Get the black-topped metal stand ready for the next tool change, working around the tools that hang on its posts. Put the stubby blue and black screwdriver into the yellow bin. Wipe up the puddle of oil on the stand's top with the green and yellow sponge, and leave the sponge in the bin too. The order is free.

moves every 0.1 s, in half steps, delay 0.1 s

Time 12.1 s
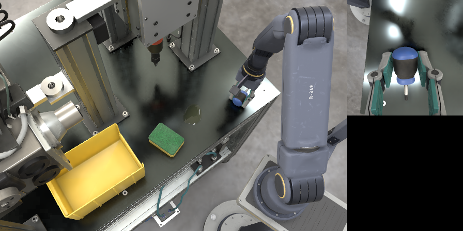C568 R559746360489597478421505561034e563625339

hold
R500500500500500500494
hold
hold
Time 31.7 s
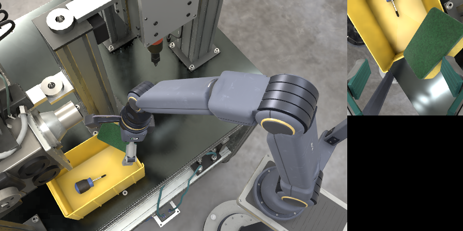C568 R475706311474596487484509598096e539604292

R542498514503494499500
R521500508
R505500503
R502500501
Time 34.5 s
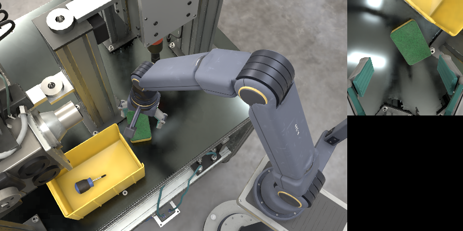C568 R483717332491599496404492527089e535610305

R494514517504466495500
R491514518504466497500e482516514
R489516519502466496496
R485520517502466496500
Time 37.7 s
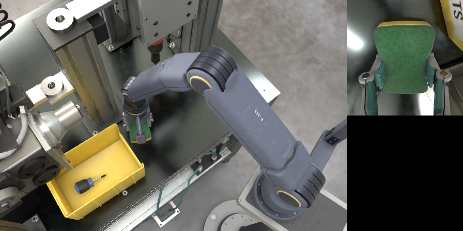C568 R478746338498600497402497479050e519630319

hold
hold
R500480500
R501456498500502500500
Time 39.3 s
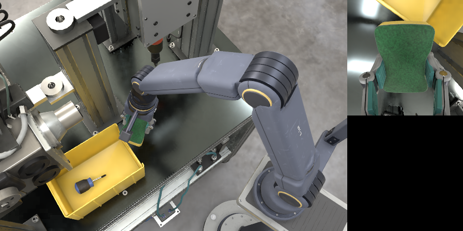C568 R480716327484598493407487535050e536609303

R498500499498500499500
hold
R500502500500500500500
hold
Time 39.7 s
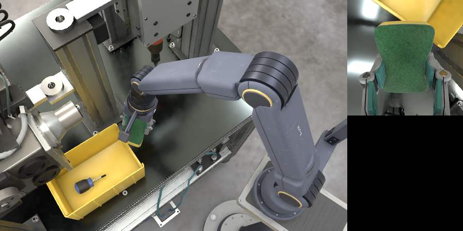C568 R479716326484598493407488535050e536609303

hold
R494494490499512502500
R488490479496522503500
R485490472494528504500
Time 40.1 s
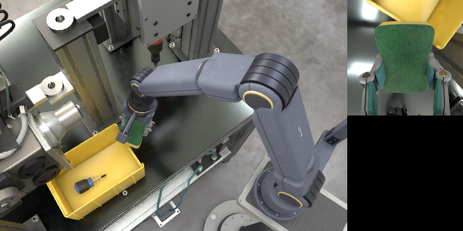C568 R478715325483598493410487541050e536609302

R479492470491532505500
R476496468491534505500
R474500467491532505500
R473504469489532504500
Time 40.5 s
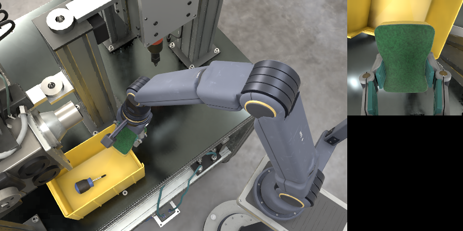C568 R474714318478597492423488562050e535608299

R473508469490534502500
R473512469490532502500
R472516471490532502500
R473522473491532500500
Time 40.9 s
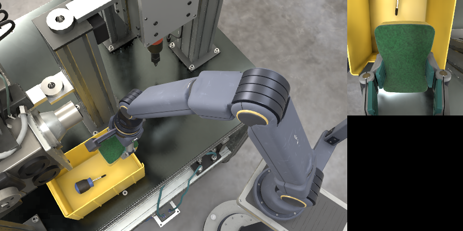C568 R467716311474596491441492580050e532609296

R474528476491532500500
R478534481490532497500
R483542485491534496500
R487554489491532496500
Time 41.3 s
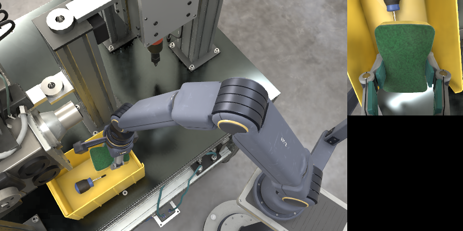C568 R462723306473596490463499593050e525612295

R489564495494528495500
R495564497495518496500
R498558499498508499500
R500546500
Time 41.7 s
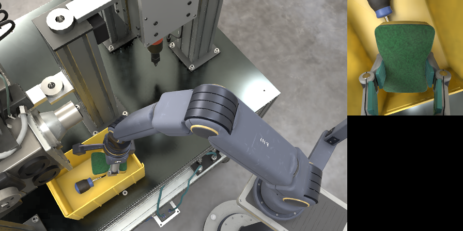C568 R460737305475596491480504598050e516620296

R500530500500500500526
R500514500
hold
hold
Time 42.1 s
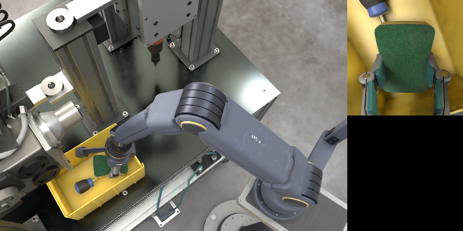C568 R460743305475596491481504598050e513625299

hold
hold
hold
hold
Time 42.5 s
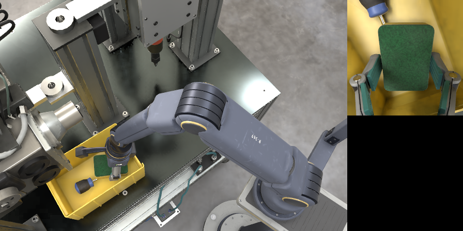C568 R460743305475596491481504598070e513624299

hold
hold
hold
hold
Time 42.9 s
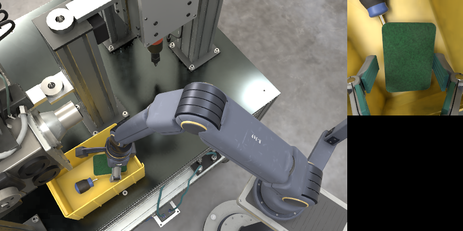C568 R460743305475596491481504598076e513624299

R500480500
R502456501e519472476
R505432503500502500500
R510414503498504499520
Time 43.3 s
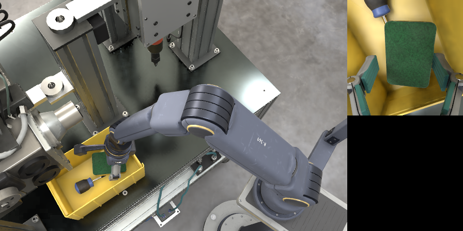C568 R460736305475596491481504598076e515621296

R519406507496506498500
R528406511496506500500
R539412517497504501500
R549422522
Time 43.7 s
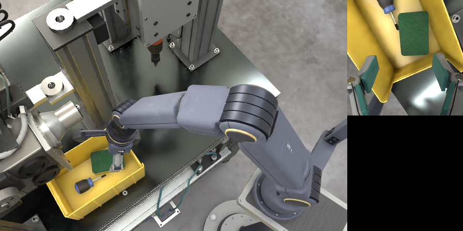C568 R465715307474596490485506599076e528610291

R563448526501498498500
R569474527504494497500
R559490520503494499500
R542500514503494499500
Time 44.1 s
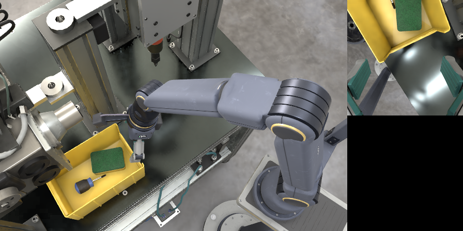C568 R479705312474596491483505598096e542603289

R522502509
hold
hold
hold
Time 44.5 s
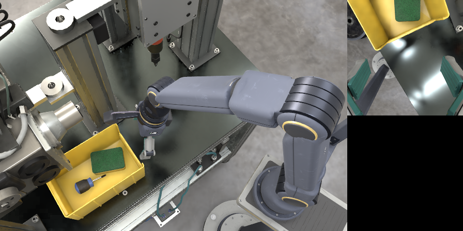C568 R483705314474596491481504598096e546602289

hold
hold
hold
hold
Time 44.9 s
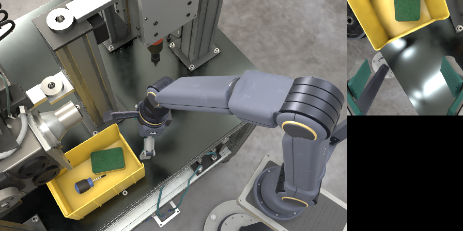C568 R483705314475596491481504598096e546602289

hold
hold
hold
hold
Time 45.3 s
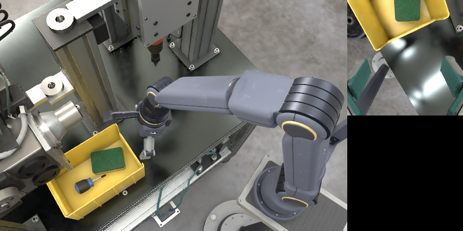C568 R483705314475596491481504598096e546602289

hold
hold
hold
hold
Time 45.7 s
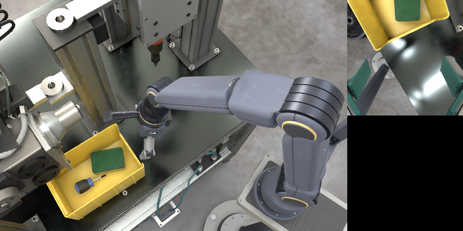C568 R483705314475596491481504598096e546602289

done
